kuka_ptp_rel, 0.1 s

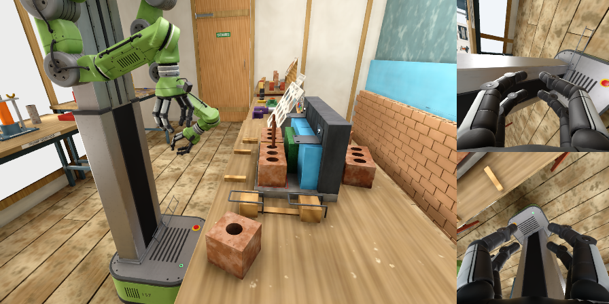R joints -5 -55 42 124 124 143 -111, 237 -185 970, 1 0 -100, -51 -86 0, 49, tips 18 -32 146, 18 32 147, -18 32 147, -18 -32 147. L joints -2 -32 37 48 53 -129 -117, 70 170 735, -76 -9 -64, 60 25 -76, 19, tips 18 17 146, 18 -17 147, -18 -17 147, -18 17 146. Torso joints 829. Base. Camera 512 -831 1167, -15 90 -40, 99 15 -3

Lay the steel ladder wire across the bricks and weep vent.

R: GRIP(48.6)
L: PTP_REL {A1 -1.13, A2 -0.19, A3 -1.53, A4 -0.37, A5 -0.32, A6 0.73, A7 -2.78}
L: GRIP(18.9)
